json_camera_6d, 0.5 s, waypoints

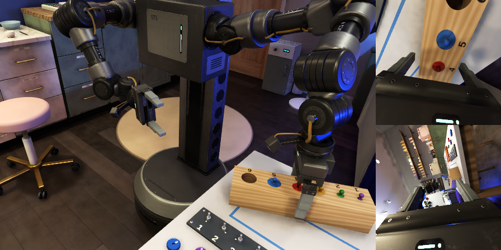R -77 -18 745, 55 46 -70, 2 83 56, 85. L 252 156 618, -4 86 51, 24 -48 84, 110. Camera 482, 3 -86 -51
{"right": {"position": [-0.077, -0.018, 0.745], "rotation": [-0.834, 0.319, -0.450, 0.015, 0.828, 0.560], "gripper": 0.085}, "left": {"position": [0.252, 0.156, 0.618], "rotation": [-0.969, -0.157, 0.191, 0.244, -0.483, 0.841], "gripper": 0.110}}

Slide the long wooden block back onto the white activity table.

{"right": {"position": [-0.077, -0.018, 0.745], "rotation": [-0.834, 0.316, -0.452, 0.009, 0.827, 0.562], "gripper": 0.085}, "left": {"position": [0.250, 0.064, 0.590], "rotation": [-0.969, -0.158, 0.188, 0.242, -0.480, 0.843], "gripper": 0.110}}
